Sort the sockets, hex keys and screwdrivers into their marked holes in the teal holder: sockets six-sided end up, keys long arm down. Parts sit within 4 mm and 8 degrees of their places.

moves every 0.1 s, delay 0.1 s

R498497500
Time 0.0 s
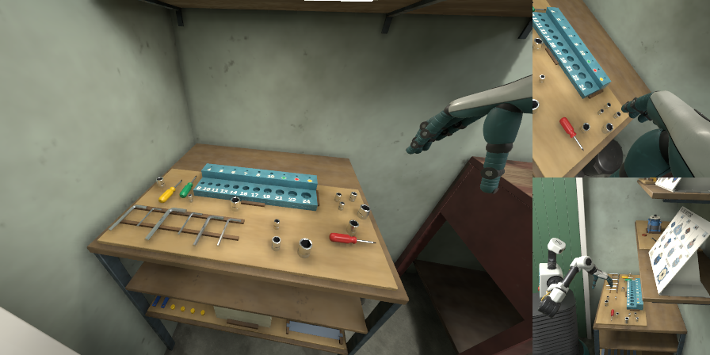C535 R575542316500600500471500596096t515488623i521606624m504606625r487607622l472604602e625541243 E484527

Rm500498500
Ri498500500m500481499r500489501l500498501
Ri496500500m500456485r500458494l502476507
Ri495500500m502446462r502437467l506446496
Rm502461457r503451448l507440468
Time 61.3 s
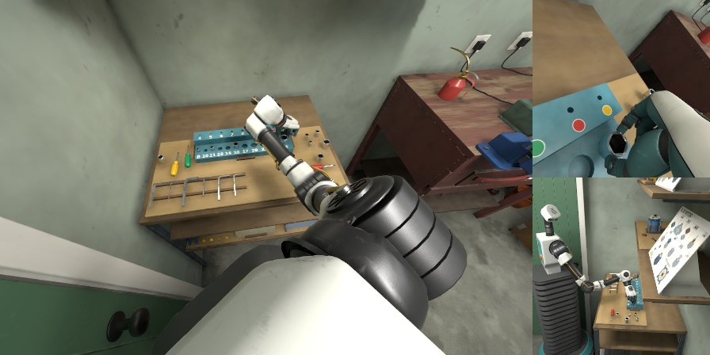C556 R519652400499600501577500564020t515523624i515569626m507545563r489543556l478542551e535619312 E457555

R500499499t500497500m500498507l501497504
Ri500502500m500498507r500498507l500499503
R500497499m500500506l501498503
R500489499m500500504r500500504l501498503
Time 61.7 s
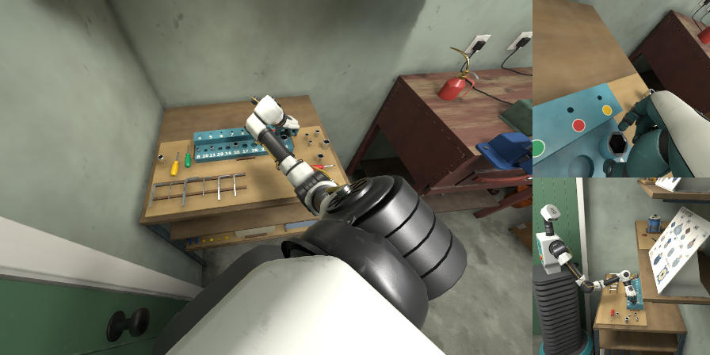C556 R519652400499600501577500564026t515518624i515575626m507543569r490541560l478540554e535619312 E457555

R502482499m500500503r500500502l501499503
R513483503502504502500r500500502
R527488507505508503500r500500502l500500501
R541495511507511504500l500500501
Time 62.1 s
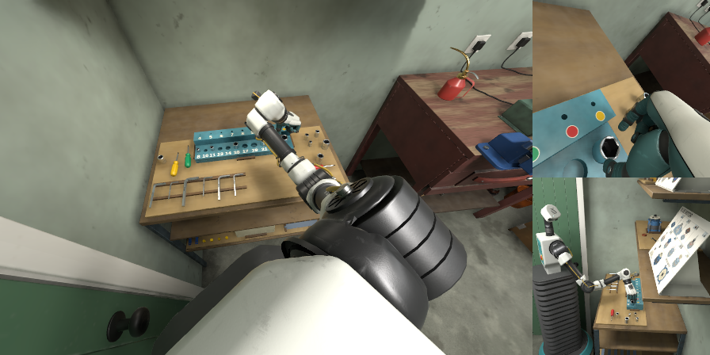C556 R521647401498600502578500562026t515519624i515575626m507543574r490540565l479538558e538618314 E457555

R548500513508513505500l500500501
R547502513508513505500
R538503510507511504500l501501501
R524505506505507502500
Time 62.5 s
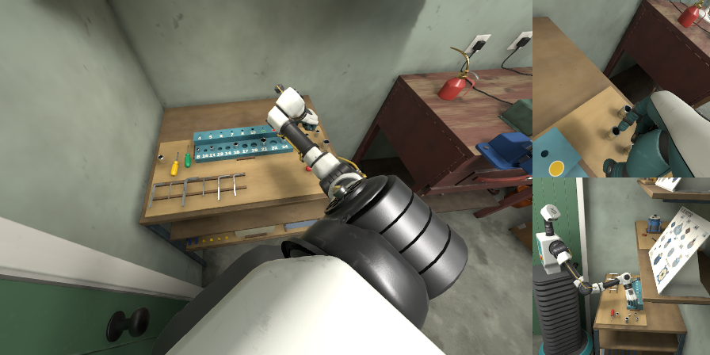C556 R541647408492599515589500546026t515519624i515575626m507543574r490540566l478538559e556611315 E457555

R510507502
R502505500501501500500
hold
hold
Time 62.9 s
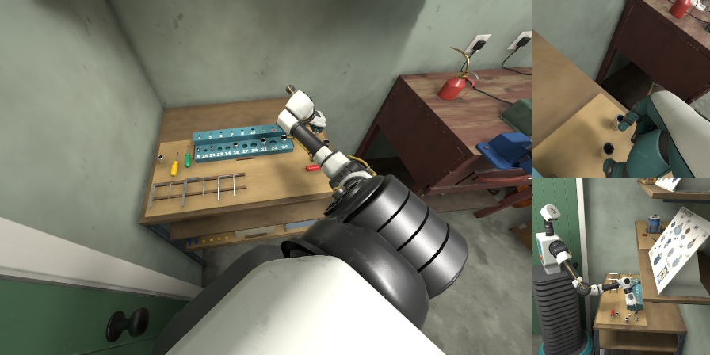C556 R546650410491598518591500542026t515519624i515575626m507543574r490540566l479539560e557611315 E457555

R500498498
hold
R500498499
Rt500505500i500494500
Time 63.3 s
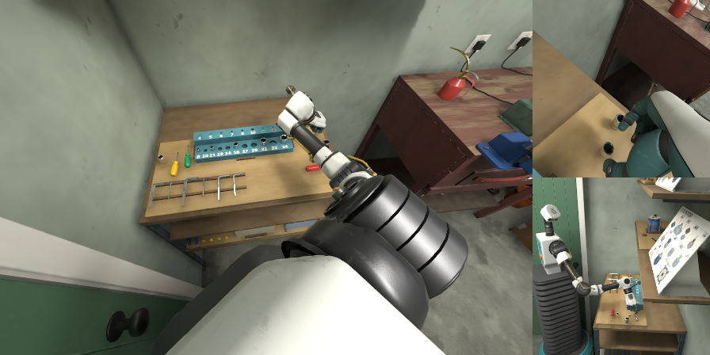C556 R546650409491598518591500541026t515519624i515575626m507543574r490540566l479539560e558611315 E457555

R498503500
R497509500t500505500
R498511500t500502500i500496499
R499511500t500506499i501492498m500500499r500500498l500500499
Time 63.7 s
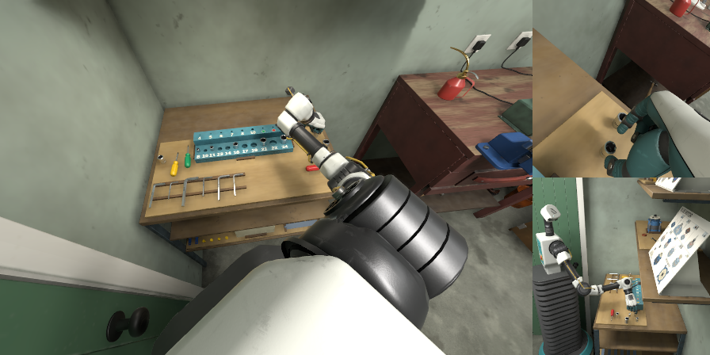C556 R545652410491598518591500541018t515523624i515570626m507543574r490540566l479539560e556612314 E457555

R500510499t500501500i500499500m499501501r500499500l500499500
R500508499l500499500
R500504499i500504501r500500501l500500501
hold
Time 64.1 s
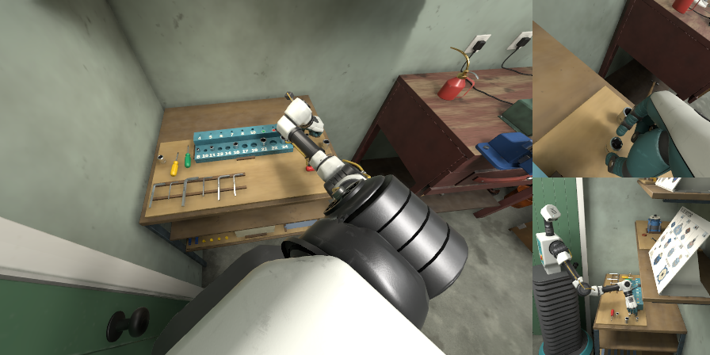C556 R546657410492598518591500541015t515526624i515567625m506544574r490540566l479538559e554614314 E457555

hold
Rt500505500i500494500
hold
Rt500505500i500494500
Rt500504500i500494500
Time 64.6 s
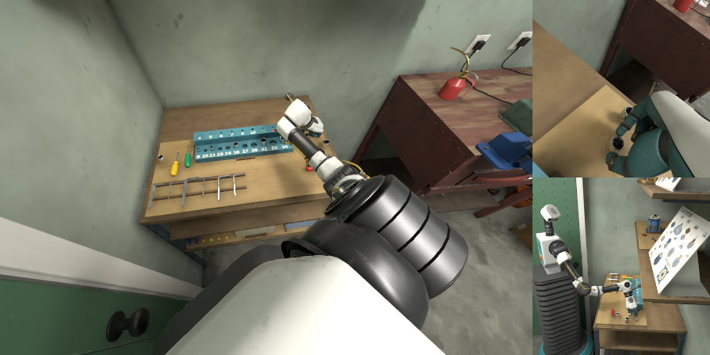C556 R545657410491598518591500541011t515529624i516565626m506544575r490540566l478539560e554614314 E457555

Rt500504500i500494500
Rt500501500i500497499
Rt500505498i501494497m500500498r500500498l501500498
Rt501509497i502491497m500500497r500500497l501500497
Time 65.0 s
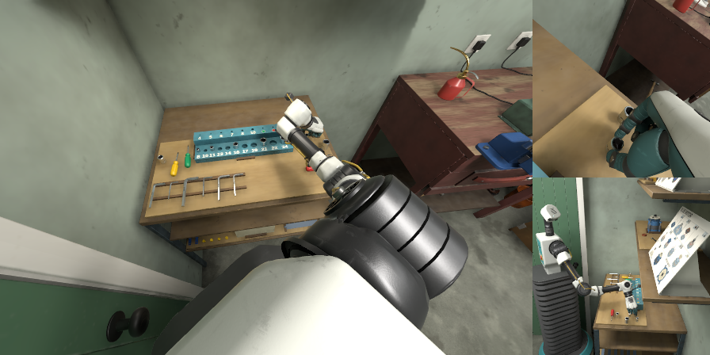C556 R545657410491598518591500541008t515530625i515561626m506544575r490540566l478539560e554614314 E457555

R499497499t501510497r500500497
R499489498i501492498m500500497r500500497l501500497
R497480496m500500497r500500497
R487473492502498501500i501491497m500500497r500500497l501501498
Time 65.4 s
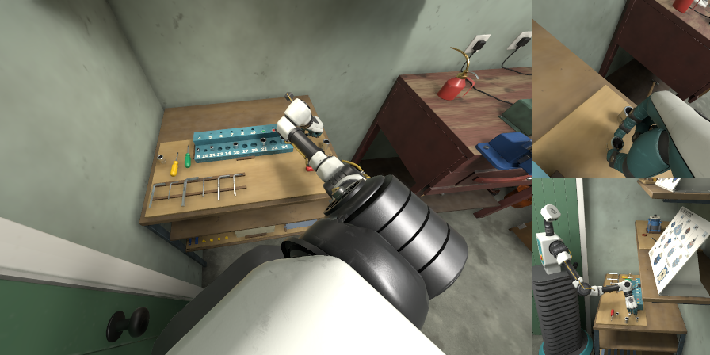C556 R545656410491598518591500541007t515531624i516560626m506544572r490540563l479539557e554613314 E457555

R475470488504495502500m500500497r500500497l500500498
R463473485505493503500
R454478484506492504500m500500497r500501497l500500498
R449483484506492504500
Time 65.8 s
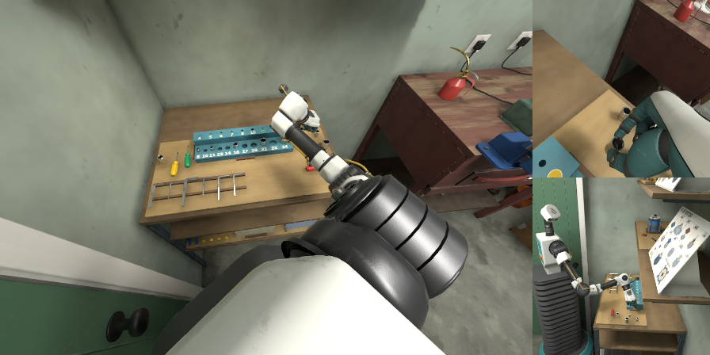C556 R536645406488597523588500547007t515531624i516560625m506545568r490540560l479539554e557614312 E457555

R446486485506492504500m500500497r500501498l500501498
R446489486506491504500
R446491487506491504500m500500497r500501499l500501499
R446494487505491504500
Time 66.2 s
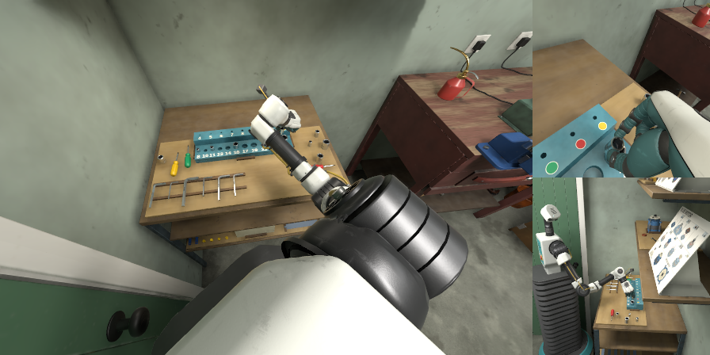C556 R511639399478593530581501559007t515531624i516560625m506545564r490541557l478540552e540623305 E457555

R446495487505491504500
R445497486505491504500r499501499l500501499
R446499487505491504500
R446502488504491504500
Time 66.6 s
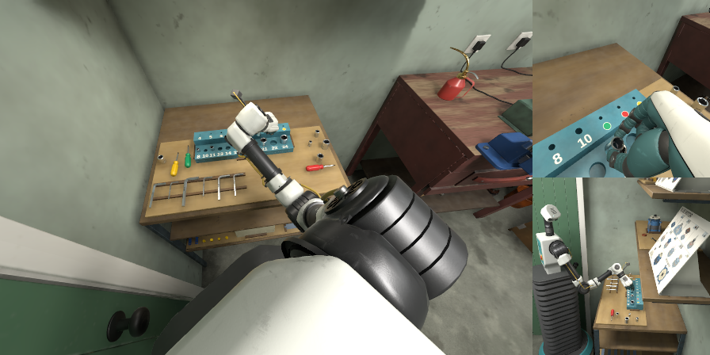C556 R490638394470590532574501567007t515531624i516560625m506545563r490542556l478541551e526627300 E457555

R446503488504491504500
R446506489504491504500
R448510490503492504500
R456516493502493503500
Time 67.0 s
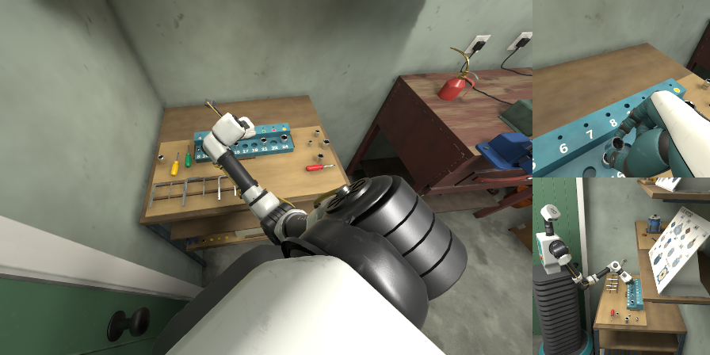C556 R464640389460586533563500578007t515531624i516560625m506545563r490542556l478542551e507628290 E457555

R467519496502495502500
R482519498502497502500
R494515499
R500507499
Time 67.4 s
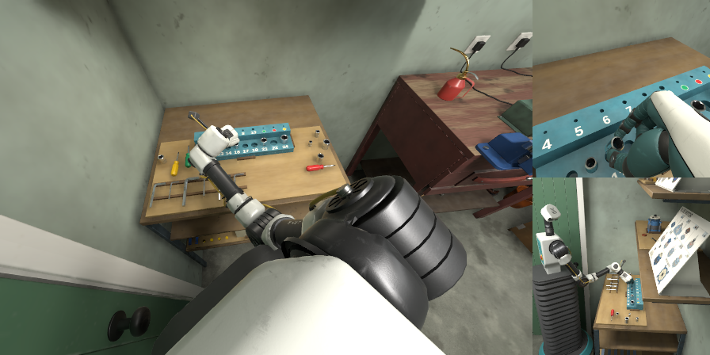C556 R453647388456584532558500581007t515531624i516560625m506545563r490542556l478542551e503627287 E457555

R501501498500500500500
hold
hold
R500500498
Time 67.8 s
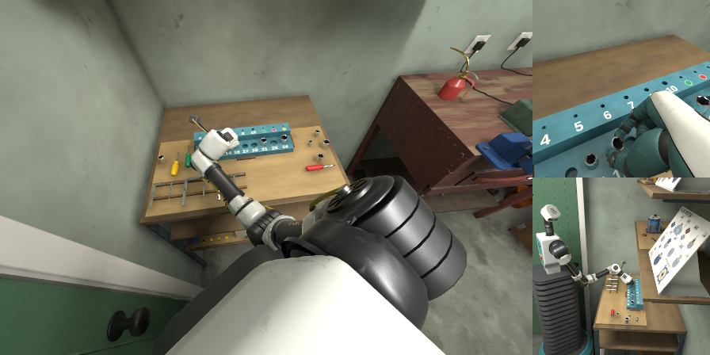C556 R452650388455584532558500581007t515531624i516560625m506545563r490542556l478542551e503628287 E457555

R500502498
R501502498
R502501497
R503500496
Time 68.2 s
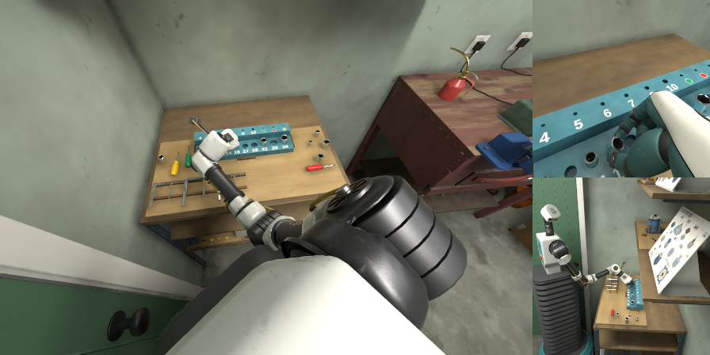C556 R453651388455584532558500581007t515531624i516560625m506545563r490542556l478542551e504628286 E457555

R503500496500500499500
R500499499496500494500
R496498501492500489500
R494497503490500487500
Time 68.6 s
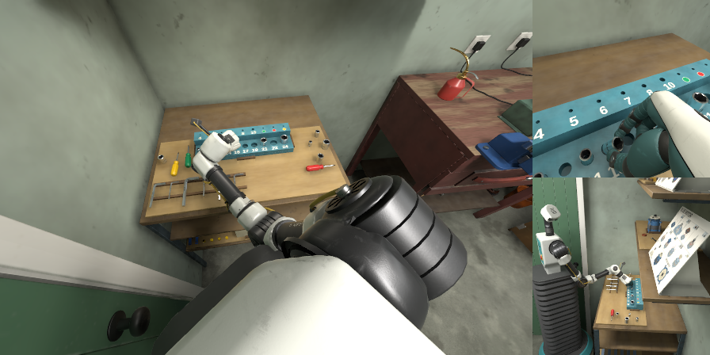C556 R454652387458586530558500581007t515531624i516560625m506545563r490542556l478542551e503628287 E457555

R494499503490500486500
R494500503490500486500
R494501503491500487500
R497502501494500492500
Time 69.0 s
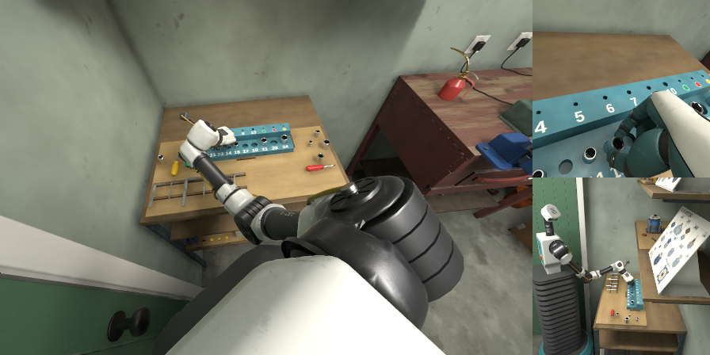C556 R452653388476596517558500581007t515531624i516560625m506545563r490542556l478542551e495620294 E457555

R498503500498500497500
hold
hold
hold
